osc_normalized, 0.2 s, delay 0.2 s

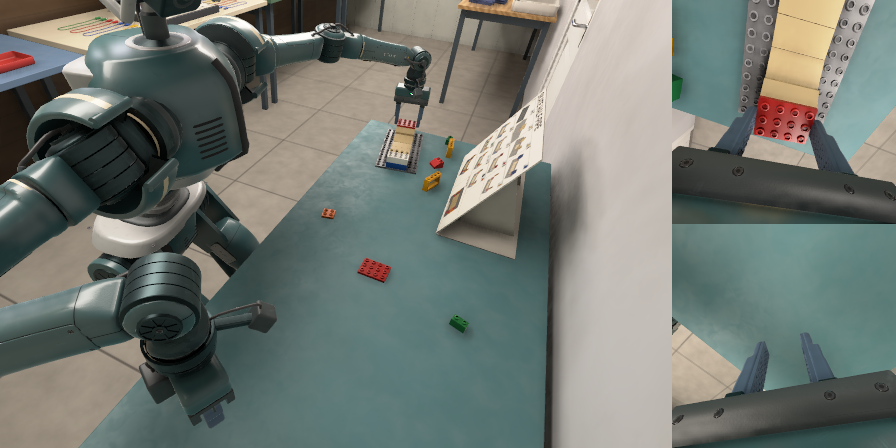R 268 -422 150, 0 0 -100, 77 -64 0, 39. L 463 641 57, 1 0 -100, -100 5 -1, 63. Base. Camera 445 -595 632, -12 74 -66, 98 21 5

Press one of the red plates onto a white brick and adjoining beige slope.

[0.000, 0.000, 0.000, 0.000, 0.000, 0.000, 0.29, 0.000, 0.000, 0.000, 0.000, 0.000, 0.000, 0.01, 0.000, 0.000, 0.000]
